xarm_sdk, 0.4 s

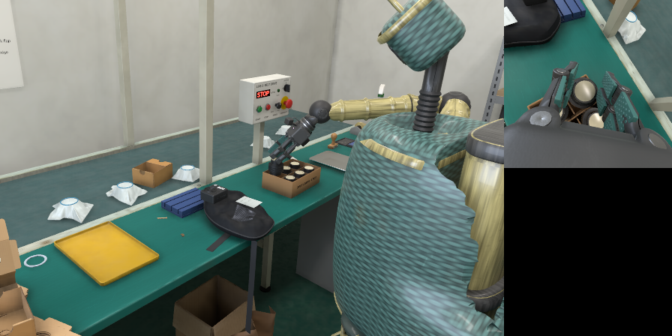R 698 -229 900, 40 55 -73, 81 -59 0, 42. Base. Camera -347 876 1462, 67 -63 -38, -67 -74 4
arm.set_servo_cartesian([698.3, -229.2, 900.2, -179.7, -42.9, 53.7])
arm.set_gripper_position(320)
base.move(0.0, 0.0, 0.0)

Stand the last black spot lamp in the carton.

arm.set_servo_cartesian([697.7, -229.0, 859.6, -179.7, -42.8, 53.5])
arm.set_gripper_position(246)
base.move(-0.1, 0.1, 0.0)
